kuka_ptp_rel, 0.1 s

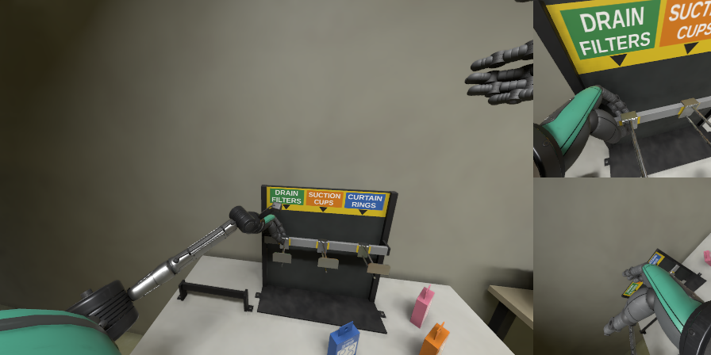R joints 88 45 -30 113 -97 71 -53, 408 -60 784, 14 99 0, 94 -14 -30, 96, tips 15 -12 123, 21 106 124, 4 106 125, -13 107 122, -28 104 102. L joints 31 49 -23 99 41 -57 61, 602 287 296, 33 -43 -84, -89 -44 -12, 16, tips 14 -29 124, 23 -60 126, 6 -61 126, -10 -42 56, -22 -42 51. Torso joints 410. Base. Head 30 16. Camera 85 47 696, 83 48 -28, 50 -86 0

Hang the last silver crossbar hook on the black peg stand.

R: PTP_REL {A1 -0.04, A2 0.03, A3 0.02, A4 0.06, A5 0.00, A6 -0.02, A7 0.02}
L: PTP_REL {A1 -2.74, A2 2.55, A3 2.57, A4 2.63, A5 2.18, A6 0.75, A7 1.07}
L: GRIP(20.8)
L: SET_thumb({thumb_x -0.1, thumb_y 2.1, thumb_z 0.0})
L: SET_index({index_x -0.2, index_y -3.1, index_z 0.0})
L: SET_middle({middle_x 0.0, middle_y -3.0, middle_z 0.0})
L: SET_little({little_x 0.3, little_y 1.0, little_z 1.1})
